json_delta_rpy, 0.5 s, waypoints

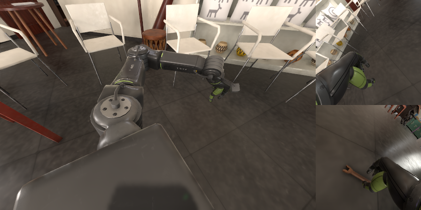R 234 -351 45, 0 2 -100, 94 -34 -1, 15, tips 15 26 124, 15 68 125, 6 43 74, -10 40 66, -21 40 59. L 503 264 577, 1 0 -100, -100 9 -1, 25, tips 14 -19 124, 16 -74 125, 6 -44 74, -10 -40 66, -22 -39 60. Base. Head 62 50. Camera 55 68 978, 30 57 -77, 88 -47 0

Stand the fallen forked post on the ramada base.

{"right": {"position": {"x": 0.0, "y": 1.3, "z": -25.0}, "rotation": {"roll": 0.3, "pitch": -0.3, "yaw": 0.7}, "grip": 0.16, "thumb": {"thumb_x": 0.1, "thumb_y": -0.6, "thumb_z": 0.1}, "index": {"index_x": -0.3, "index_y": 0.2, "index_z": 0.0}, "middle": {"middle_x": -0.1, "middle_y": 0.4, "middle_z": 0.3}, "ring": {"ring_x": 0.1, "ring_y": 0.1, "ring_z": -0.3}, "little": {"little_x": 0.3, "little_y": 0.0, "little_z": 0.0}}, "left": {"position": {"x": 0.0, "y": -0.1, "z": 0.0}, "rotation": {"roll": 0.0, "pitch": 0.1, "yaw": 0.0}, "thumb": {"thumb_x": 0.1, "thumb_y": 0.0, "thumb_z": 0.0}, "index": {"index_x": 0.0, "index_y": -0.3, "index_z": 0.0}, "middle": {"middle_x": 0.0, "middle_y": 0.4, "middle_z": -0.1}, "ring": {"ring_x": 0.0, "ring_y": 0.1, "ring_z": 0.0}, "little": {"little_x": 0.3, "little_y": 0.0, "little_z": -0.3}}, "base": {"forward": -0.1, "left": 0.1, "turn_left": 0.0}, "head": {"pan": -0.1, "tilt": 0.0}}
